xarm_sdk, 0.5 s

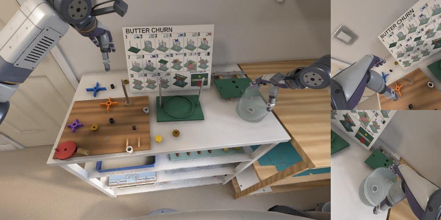R 504 -442 103, -1 0 -100, 100 0 -1, 96, tips 15 -19 120, 22 115 119, 4 113 123, -12 108 121, -28 104 102. L 610 136 257, 0 0 -100, -100 0 0, 96, tips 15 12 123, 21 -106 124, 4 -106 125, -13 -107 122, -28 -104 102. Base. Head -6 51. Camera 125 -8 532, 63 -7 -77, -11 -99 0
right.set_servo_cartesian([503.7, -441.7, 102.9, -179.4, 0.2, 90.1])
right.set_gripper_position(850)
right.move_thumb(15.3, -18.5, 120.3)
right.move_index(22.1, 115.2, 118.8)
right.move_middle(4.0, 113.4, 122.8)
right.move_ring(-12.5, 108.4, 120.8)
right.move_little(-28.4, 104.5, 101.9)
left.set_servo_cartesian([609.7, 136.4, 256.7, -180.0, 0.0, -90.0])
left.set_gripper_position(850)
left.move_thumb(15.0, 12.0, 123.1)
left.move_index(21.1, -105.6, 124.2)
left.move_middle(3.9, -106.2, 125.3)
left.move_ring(-12.6, -106.9, 121.5)
left.move_little(-28.1, -104.4, 102.2)
base.move(0.0, 0.0, 0.0)
head.move(-6.2, 50.6)

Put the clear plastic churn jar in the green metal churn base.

right.set_servo_cartesian([503.8, -441.5, 121.2, -180.1, 0.2, 90.1])
right.move_thumb(11.3, 27.5, 123.3)
right.move_index(19.1, 81.2, 125.8)
right.move_middle(5.4, 88.9, 125.1)
right.move_ring(-10.6, 97.4, 123.8)
left.set_servo_cartesian([610.0, 135.8, 256.2, -180.0, 0.0, -90.0])
